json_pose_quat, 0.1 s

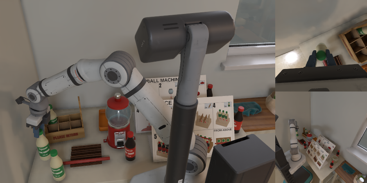R 469 508 201, 12 18 -98, 84 -55 0, 28. Base. Camera -440 413 943, 78 -32 -54, -37 -93 1
{"arm": {"position": [0.469, 0.508, 0.201], "rotation": [0.050, -0.874, -0.474, -0.096], "gripper": 0.028}, "base": [0.000, 0.000, 0.000]}

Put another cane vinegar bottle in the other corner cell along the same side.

{"arm": {"position": [0.505, 0.478, 0.230], "rotation": [0.049, -0.880, -0.462, -0.096], "gripper": 0.000}}
